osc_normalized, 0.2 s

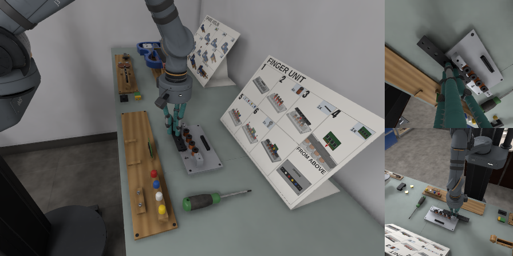R 548 -8 33, 0 0 -100, 100 2 0, 18. Base. Camera 405 -547 493, 29 73 -62, 95 -30 8

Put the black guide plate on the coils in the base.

[0.002, 0.029, 0.000, 0.000, 0.000, 0.000, 0.71, 0.000, 0.000, 0.000]
